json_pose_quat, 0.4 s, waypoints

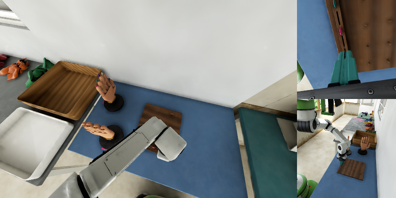R 562 144 872, 0 0 -100, 99 -13 0, 1. Base. Head 10 59. Camera 509 207 1438, 51 9 -86, 17 -99 0
{"arm": {"position": [0.562, 0.144, 0.872], "rotation": [0.001, 0.753, 0.658, 0.002], "gripper": 0.001}, "base": [0.000, 0.000, 0.000], "head": [0.173, 1.029]}

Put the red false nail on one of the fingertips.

{"arm": {"position": [0.577, 0.233, 0.985], "rotation": [-0.001, 0.743, 0.670, -0.001], "gripper": 0.000}, "head": [0.171, 1.028]}
